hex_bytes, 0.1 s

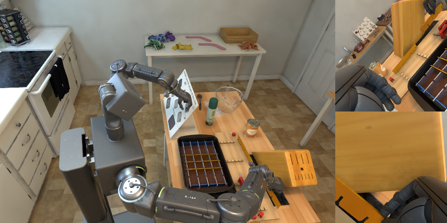R 511 892 515, 12 99 2, 98 -12 13, 0, tips 12 35 103, 20 44 105, 5 44 105, -8 34 47, -18 35 43. L 114 722 890, 6 100 -1, -99 6 10, 9, tips 13 -29 104, 20 -50 106, 5 -50 105, -8 -33 55, -18 -33 50. Base. Camera 1894, 2 64 77, 100 -3 0

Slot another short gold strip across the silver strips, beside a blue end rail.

8577767D97FE821718FFF800800800800800800800800800800800800800800800800800800800800800E33800800800800800800800800800800800800800800800800800800
